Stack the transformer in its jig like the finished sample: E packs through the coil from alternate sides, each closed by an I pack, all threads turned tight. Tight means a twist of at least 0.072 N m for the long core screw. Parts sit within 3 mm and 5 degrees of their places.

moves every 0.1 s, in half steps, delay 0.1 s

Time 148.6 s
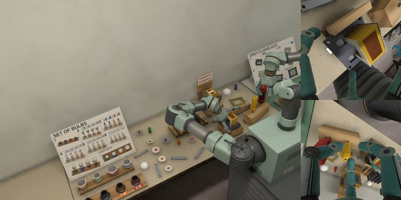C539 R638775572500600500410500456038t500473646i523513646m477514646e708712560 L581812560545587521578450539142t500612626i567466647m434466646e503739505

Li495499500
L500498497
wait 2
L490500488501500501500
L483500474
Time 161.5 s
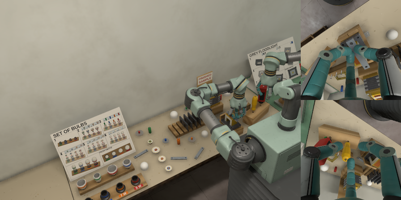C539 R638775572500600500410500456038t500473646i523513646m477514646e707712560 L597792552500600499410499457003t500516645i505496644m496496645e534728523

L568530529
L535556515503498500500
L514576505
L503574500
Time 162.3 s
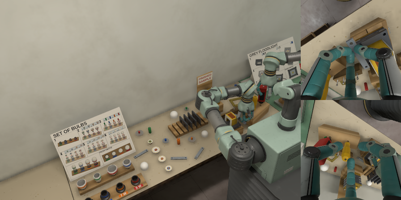C539 R638775572500600499410500456038t500473646i523513646m477514646e707712560 L606807557500600500410500456003t500516645i505496644m496496645e543739527

hold
L498498496
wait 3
L498498496
L497498494
hold
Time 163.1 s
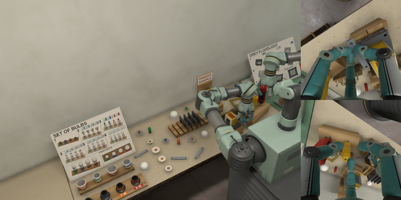C539 R638775572500600500410500456038t500473646i523513646m477514646e707712560 L606807556500600500410500456003t500516645i505496644m496496645e543739527

hold
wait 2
L494502495
L491510492
L490520493
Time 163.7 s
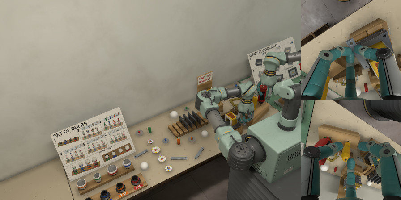C539 R638775572500600500410500456038t500473646i523513646m477514646e707712560 L606808556500600500410500456003t500516645i505496644m496496645e542739527

L493528493
L496528496
L498524496
L500514497
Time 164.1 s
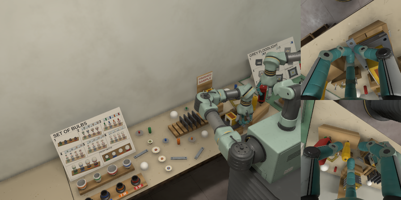C539 R638775572500600500410500456038t500473646i523513646m477514646e707712560 L605812556500600500410500456003t500516645i505496644m496496645e541742526

hold
hold
hold
Lt500476485i472517473m529518471
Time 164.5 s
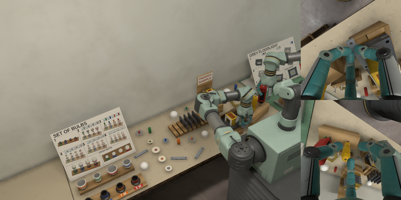C539 R638775572500600500410500456038t500473646i523513646m477514646e707712560 L605813556500600500410500456003t500516645i505496644m496496645e542743526

Lt500489494i488508489m512508488
Lt500505500i510495500m490495499
Lt500511502i518490503m481490502
Lt500513503
Lt500512503
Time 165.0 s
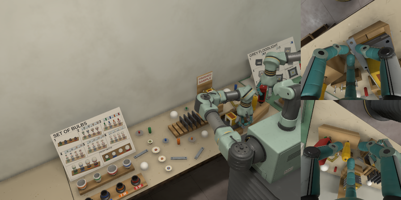C539 R638775572500600499410500456038t500473646i523513646m477514646e707712560 L605814556500600500410500456029t500525646i518489646m481489646e542743526

Lt500505501
Lt500499500i502499500
hold
hold
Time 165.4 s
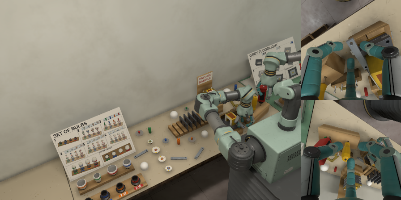C539 R638775572500600499410500456038t500473646i523513646m477514646e707712560 L605814556500600500410500456039t500528647i523486647m477486647e542743526

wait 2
L501498493
L504500484
L511502470
L519506455
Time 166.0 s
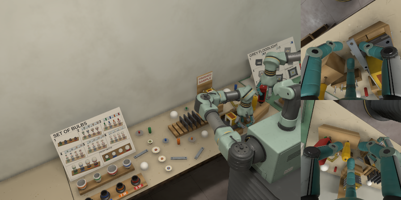C539 R638775572500600500410500456038t500473646i523513646m477514646e707712560 L605814554500600500410500456038t500527647i523486647m477486647e541743526

L531508455
L540508471
L538506494
L523502516
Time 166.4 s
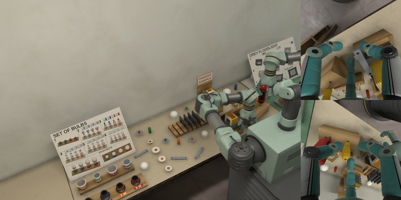C539 R638775572500600500410500456038t500473646i523513646m477514646e707712560 L609815549500600501410500456038t500527647i523486647m477486647e545745527

L503500530
L488498537
L480498536
L479498532
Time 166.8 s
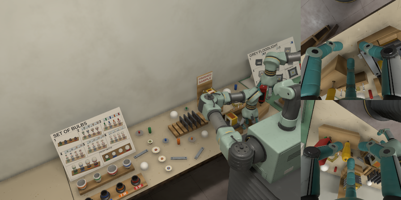C539 R638775572500600500410500456038t500473646i523513646m477514646e707712560 L610816555500600500410500456038t500527647i523486647m477486647e546745528

L483498525500500500500
L488498519
hold
hold
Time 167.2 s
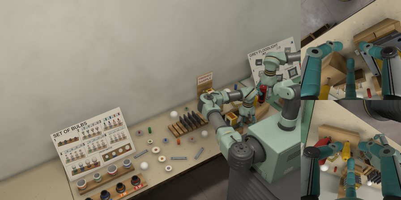C539 R638775572500600500410500456038t500473646i523513646m477514646e707712560 L608816558500600500410500456038t500527647i523486647m477486647e546745528

hold
hold
L500496494
L502496489t500499499
L505496486
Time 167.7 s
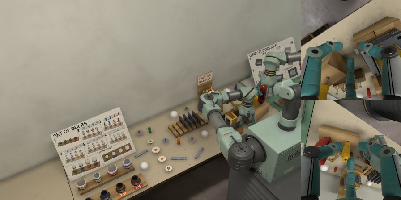C539 R638775572500600500410500456038t500473646i523513646m477514646e707712560 L608816558500600500410500456038t500527647i523486647m477486647e546745528

hold
hold
L501498493
Lt500501501
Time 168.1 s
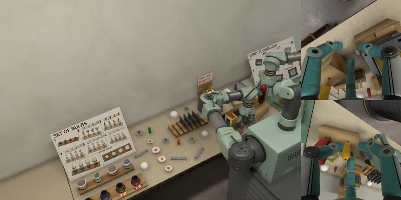C539 R638775572500600500410500456038t500473646i523513646m477514646e707712560 L609816557500600500410500456038t500526646i523486647m477486647e546745528

hold
hold
Rt500491500i508505500m492504500 L499486499t500497499i497502499m503502499
R500496497t500483500i516509500m485509500 L497470497t500489496i487508495m513508495
R500488497t500476500i522513500m479512500 L494440495500502500500t500497499i497502499m503502499
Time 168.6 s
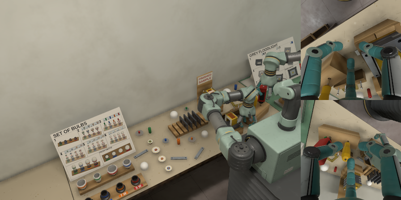C539 R638775572500600499410500456053t500464647i529517646m470517647e707712560 L609815557500600500410500456030t500523646i519488646m480489645e546744528

R498480496t500474500i524514500m477514500 L485412489500508500500t500491497i489507495m511507495
R493480496501496499500t500474500i524514500m476514500 L459390479500524500500t500504502i504498502m496498502
R483484498503486497500t500482500i517510500m482510500e476480505 L428382466500542500500t500497499i496503499m504502499
R458490502504466496500e448472515 L390394451500564500500t500504502i506496503m494496503
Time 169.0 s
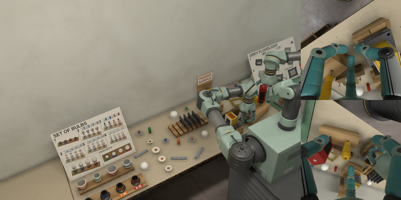C539 R638773572500600500411500455110t500436647i554531647m446531647e706710560 L606803556500600500408500461021t500520645i515492644m485491644e541734526

R429494506507442493500 L361414438500580500500
R401496510509418490500 L344444431500590500500i505497502
R382498511512400487500 L337468427499594499500
R372498513515392489500 L335488425499596499500
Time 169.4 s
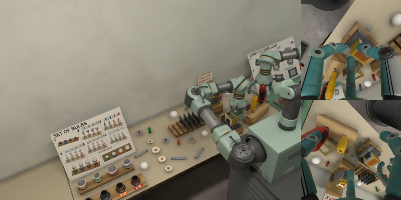C539 R626772574504600505433506426123t500430647i560535647m439535647e693704564 L583790546500600501400500507029t500522646i519489646m481489646e520723515

R367498512517386491500 L337500424499598501500
R367498512518386495500 L337520424499598501500
R367498512520384496500 L338544425499598501500
R368498514520384499500 L337576424499598501500
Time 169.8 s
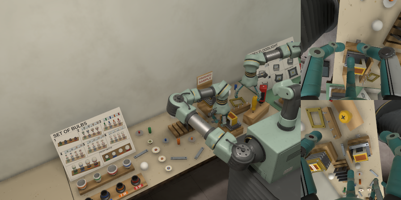C539 R606773577503599515485516402124t500430647i560535647m439535647e674701567 L558792535500600500416500554029t500522646i519489646m481489646e500722497

R368498514520384502500 L337600427500598500500e399544373
R369498516519384506500 L335618425500598500500e409552368
R369498516519384509500e434518507 L338626425500596500500e421554373
R372498516516384512500 L342626426501594501500
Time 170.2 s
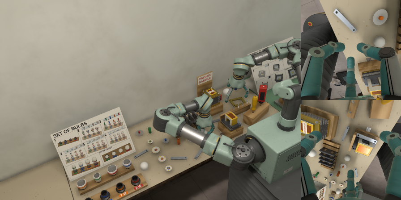C539 R588773579491597522536524410124t500430647i560535647m439535647e661702568 L536806526501600500447500585029t500522646i519489646m481489646e485729478

R372502516516384515500 L354618432501588501500
R372518519514384518500 L381596443501574501500
R373540520511384518500 L412570457500556503500
R374570523508386521500 L448540474
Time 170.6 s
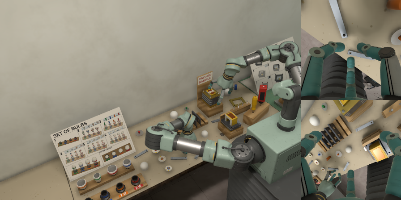C539 R567774582472594518579533448124t500430647i560535647m439535647e653708570 L515824516501600500488500599029t500522646i520489646m481489646e478736462

R375594524505386521500
R382608522502394521500
R392610520501402520500 L500500497500502500500
R403608517499412518500
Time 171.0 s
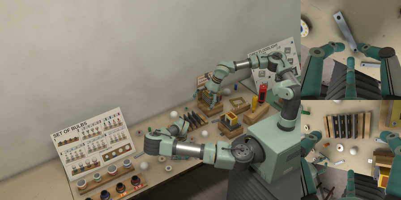C539 R548787585458591499591542500124t500430647i560535647m439535647e640727574 L510828514500600500499500600029t500522646i519489646m481489646e478737460

R417610514498424517500
R435604509496440513500
R459584503499460510500
R480558501
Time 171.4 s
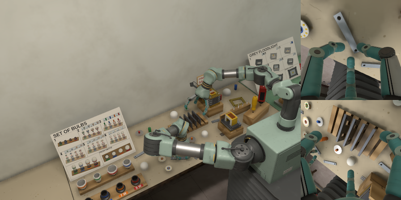C539 R535803587456587481581548533124t500430647i560535647m439535647e624744569 L509828514500600500499500600029t500522646i519489646m481489646e477737460

hold
R501512499
hold
R503500497500500500500
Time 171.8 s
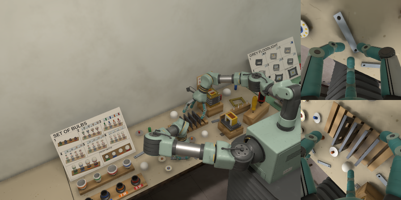C539 R533809587455587478578550538124t500430647i560535647m439535647e622748568 L510828514500600500499500600029t500522646i520489646m481489646e477737460

hold
hold
hold
hold
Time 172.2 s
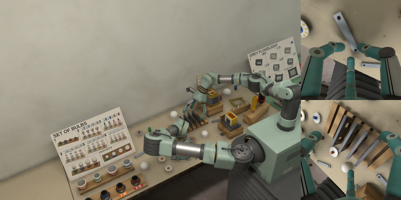C539 R533809587455587478578550538124t500430647i560535647m439535647e622748568 L510828514500600500499500600029t500522646i519489646m481489646e477737460

hold
R507496498 L504496501
R510496498 L506496503
hold
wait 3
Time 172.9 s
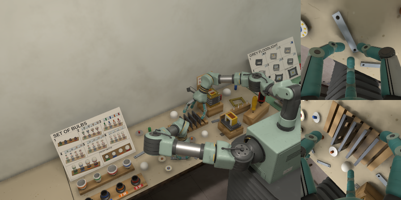C539 R533809587455587478578550538124t500430647i560535647m439535647e623748569 L510828515500600500499500600029t500522646i519489646m481489646e478737460

Rt500496501m501500500
Rt500489498
Rt500479492
Rt500474487
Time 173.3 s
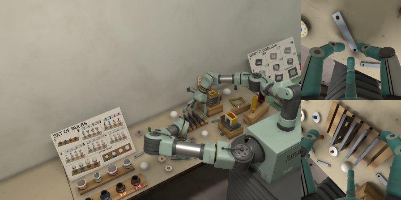C539 R533809587455587478578550538134t500414643i560535647m440535647e623748569 L510828515500600500499500600029t500522646i519489646m481489646e478737460

Rt500479489
Rt500487493
Rt500491494
Rt500493495
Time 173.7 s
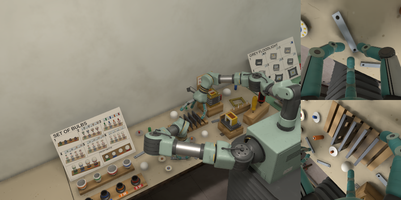C539 R533809587455587478578550538142t500396633i560535647m440535647e623748569 L510828515500600500499500600029t500522646i519489646m481489646e478737460

Rt500493494
Rt500494496
Rt500496497
hold
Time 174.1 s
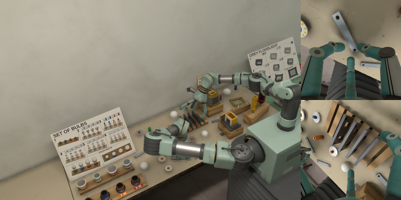C539 R533809587455587478578550538142t500388626i560535647m440535647e623748569 L510828515500600500499500600029t500522646i519489646m481489646e478737460

hold
R504512498
R504526498
R504540498
R504540498
R504530498
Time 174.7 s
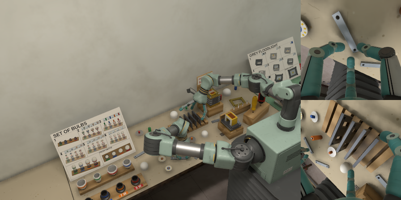C539 R533813587455587478578550538142t500388626i560535647m440535647e622751568 L510828515500600500499500600029t500522646i519489646m481489646e478737460

hold
hold
hold
hold
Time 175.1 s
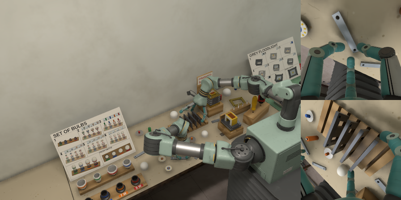C539 R533817587455587478578550538142t500388626i560535647m440535647e622752568 L510828515500600500499500600029t500522646i519489646m481489646e478737460

Ri492495500m508495500
Ri480488502m520488502
Ri480488502m520488502
Ri479489500m521489500
Ri478492500m522492500
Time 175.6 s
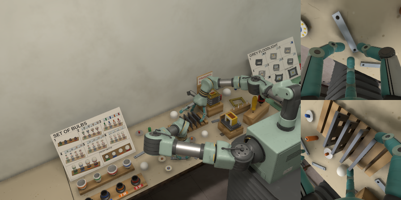C539 R534817587455587478578550538139t500388626i553527648m446527648e622752568 L510828515500600500499500600029t500522646i519489646m481489646e478737460

hold
hold
Ri479494499m522494499
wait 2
R503482494
R503466494
R503436494
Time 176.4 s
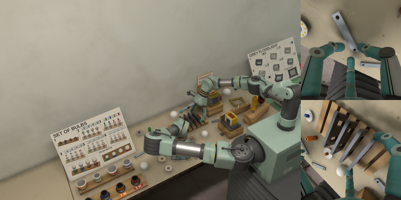C539 R534817587455587478578550538138t500388626i553527648m447527648e622752568 L510828515500600500499500600029t500522646i519489646m481489646e478737460

R507406495
R528384490
R554372479
R590370466
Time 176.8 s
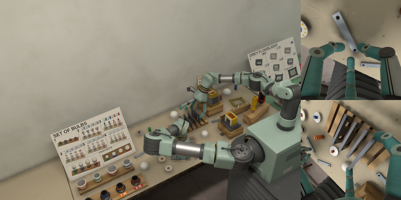C539 R534804586455587478578550538138t500388626i553526648m447526648e627742571 L510828515500600500499500600029t500522646i519489646m481489646e478737460

R623374455
R648392445 L504496498
R663414437
R670444433
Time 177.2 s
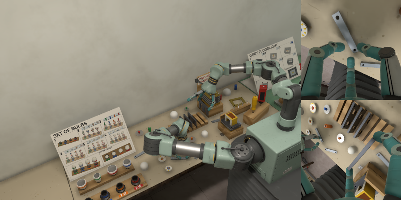C539 R552786580455587479578550538138t500388626i553526648m447526648e651730576 L510828515500600500499500600029t500522646i519489646m481489646e478737460

R671468434
R668486434e664486490
R661494439
R635508447
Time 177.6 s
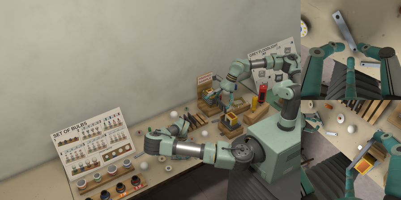C539 R576781571455587479578550538138t500388626i553526648m447526648e677727575 L510827515500600500499500600029t500522646i519489646m481489646e478737460

R603522459
R565548473
R535568486
R514572494
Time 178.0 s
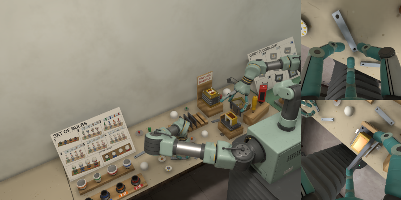C539 R592785565455586478578550538138t500388626i553526648m447526648e689730573 L510827515500600500499500600029t500522646i519489646m481489646e478737460

R506562497
R500544497
R494532497
R497524500
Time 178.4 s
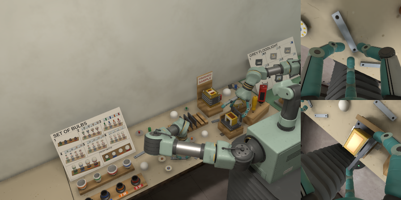C539 R593795565455587478578550538138t500388626i553526648m447526648e689735574 L510827515500600500499500600029t500522646i519489646m481489646e478737460

R503520503
R517514508
R530508514
R543512518
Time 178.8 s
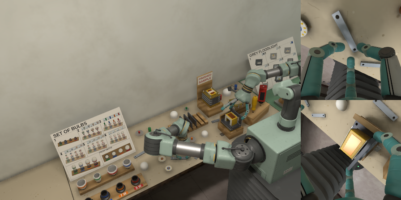C539 R593798565455587478578550538137t500388626i553525648m447525648e690736574 L510827515500600500499500600029t500522646i519489646m481489646e478737460

R548518522
R548530522
R543540521
R533546517
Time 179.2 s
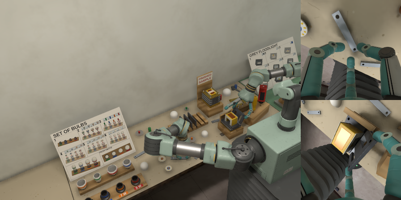C539 R600801569455587478578550538137t500388626i553525648m447524648e696739572 L510827515500600500499500600029t500522646i519489646m481489646e478737460

R525546512
R516540506e500516500
R510532501
R506518500
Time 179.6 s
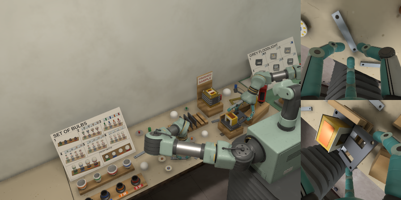C539 R604809571455587478578550538137t500388626i553525648m447524648e698742571 L510827515500600500499500600029t500522646i519489646m481489646e478737460

hold
hold
hold
hold
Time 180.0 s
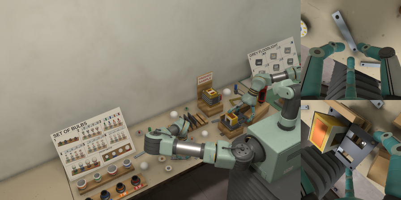C539 R604810571455587478578550538137t500388626i553524648m447524648e698742571 L510827515500600500499500600029t500522646i519489646m481489646e478737461

hold
hold
R499496499
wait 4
R499498499
R497498497
R493500496500498500500
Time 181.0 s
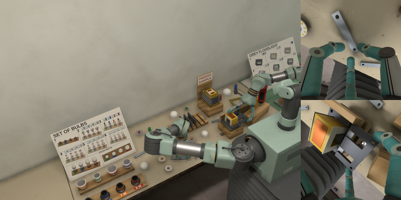C539 R603810571455587478578550538137t500388626i553525648m447524648e697742571 L510827515500600500499500600029t500522646i519489646m481489646e478737461

R488500495
R485498492
R485498492
R487496491
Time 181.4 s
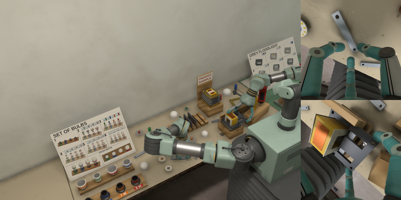C539 R602811571455587477577550539137t500388626i553525648m447524648e695742572 L510827515500600500499500600029t500522646i519489646m481489646e478737461

R487496491
R487496491
R485498489
R485498489
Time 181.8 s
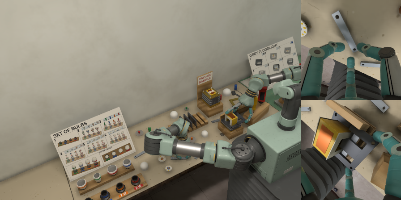C539 R599811569455587477577550539137t500388626i553525648m447524648e694742573 L510827515500600500499500600029t500522646i519489646m481489646e478737461

R485498489
R487496491
R488496492
R490496493
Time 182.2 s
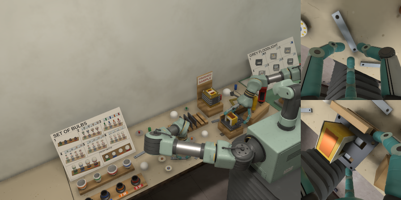C539 R597811568455587477577550539137t500388626i553525648m447524648e692742574 L510827515500600500499500600029t500522646i520489646m481489646e478737461

hold
R496496496
hold
hold
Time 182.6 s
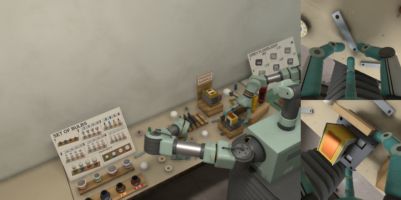C539 R596810568455587477577550539137t500388626i553525648m447524648e691742574 L510827515500600500499500600029t500522646i519489646m481489646e478737461

hold
Ri504503501m496503501
Ri511506499m489506499
Ri513508498m487508498
R501500499i512507498m487508497
